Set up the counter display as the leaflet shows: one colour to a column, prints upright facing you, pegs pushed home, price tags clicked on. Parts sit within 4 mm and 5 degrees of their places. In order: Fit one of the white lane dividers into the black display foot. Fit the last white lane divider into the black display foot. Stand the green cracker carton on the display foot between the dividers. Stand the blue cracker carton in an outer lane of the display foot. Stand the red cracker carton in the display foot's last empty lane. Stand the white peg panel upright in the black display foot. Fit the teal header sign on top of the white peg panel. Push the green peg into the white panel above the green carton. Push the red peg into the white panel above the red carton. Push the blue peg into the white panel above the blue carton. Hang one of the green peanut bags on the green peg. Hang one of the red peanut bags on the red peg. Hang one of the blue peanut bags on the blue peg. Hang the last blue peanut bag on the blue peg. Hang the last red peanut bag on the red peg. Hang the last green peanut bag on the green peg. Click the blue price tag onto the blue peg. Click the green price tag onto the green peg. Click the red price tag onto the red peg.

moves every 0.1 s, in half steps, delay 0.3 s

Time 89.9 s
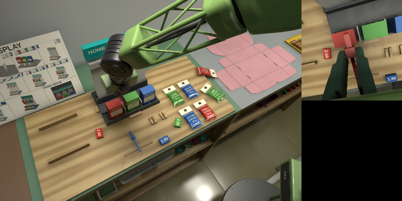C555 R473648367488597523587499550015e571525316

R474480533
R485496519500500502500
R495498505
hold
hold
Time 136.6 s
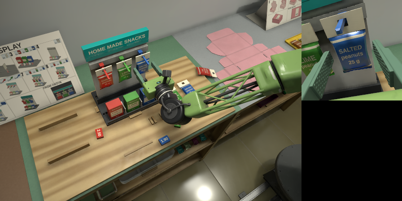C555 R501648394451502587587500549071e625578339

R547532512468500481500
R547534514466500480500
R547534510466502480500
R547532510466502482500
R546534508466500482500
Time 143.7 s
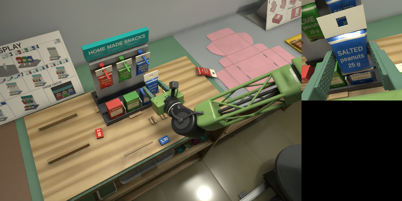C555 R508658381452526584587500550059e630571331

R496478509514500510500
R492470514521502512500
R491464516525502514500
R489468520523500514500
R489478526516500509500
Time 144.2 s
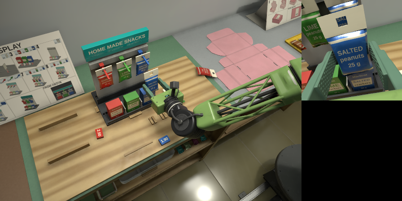C555 R507654382451514586587500550059e628573332

R484488533509500504500
R480494536
R480496534
R484500525
R489504518
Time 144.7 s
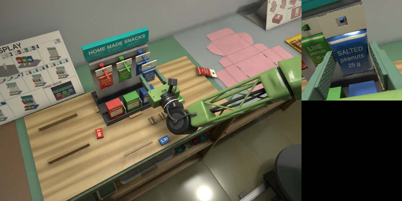C555 R503648390451500587587500549059e625578336

R496504509
hold
hold
hold
R500500500500500500510
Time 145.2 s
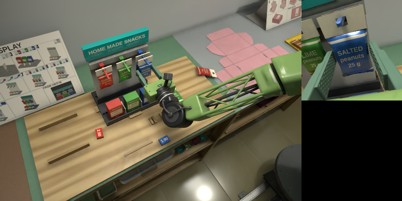C555 R500649394450500587587500550059e624580339

R500500500500500500509
hold
hold
R502500498500500500503
R509500484
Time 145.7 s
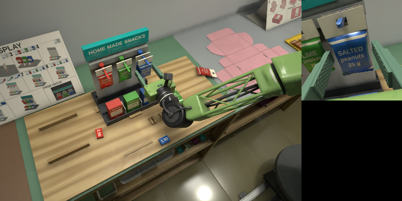C555 R500649394450500587587500550068e624580339

R521500470
R535504469494506503500
R543510480485512507500
R549516499477516510500
R552516517474520513500
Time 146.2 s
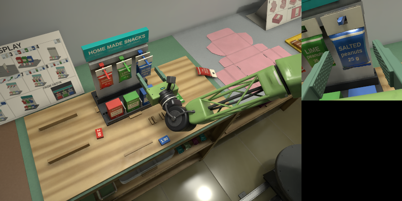C555 R505649389452501588588502548071e626577335

R551520525474522513500
R551522523472524513500
R551520523472524513500
R551520521472522513500
R551522521472522511500
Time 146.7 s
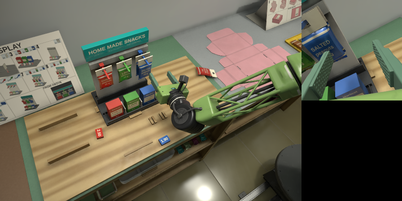C555 R519654393467518593593522529071e630571335

R551522521472522511500
R551520521472522513500
R550520519472522513500
R550522519472522513500
R548520518472522513500
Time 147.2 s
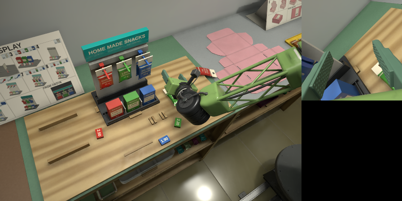C555 R534660399484541590592539499071e634564340

R550520519472522513500
R548522518472522511500
R544520520470520512500
R543520523470522514500
R541520525472522513500
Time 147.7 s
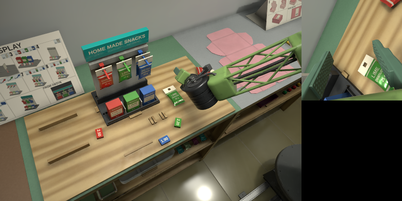C555 R547666404495562578583546469071e640556347

R536518528472522513500
R534518530472522513500
R532518533472522513500
R530516533472520513500
R529516535472520513500
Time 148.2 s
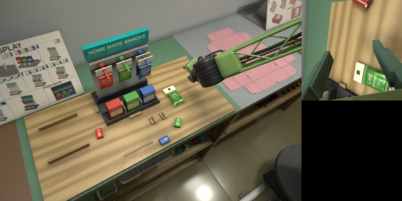C555 R557671411500579562570544444071e647550358

R529518533472522513500
R528518531472522513500
R528516531472520513500
R529514533472520513500
R527514534470522514500
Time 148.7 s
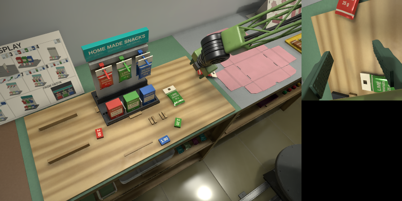C555 R565676420499592539551534421071e653546371

R527512534470522514500
R527514534472520513500
R526514532472520513500
R526514532472522513500
R527512534472522513500
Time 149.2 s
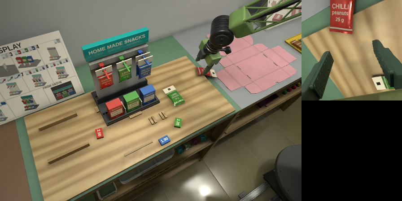C555 R573680430491599512528514405071e660545386

R524512532474520513500
R522510529476518513500
R516506521481514510500
R511504514487508506500
R503502506494504503500
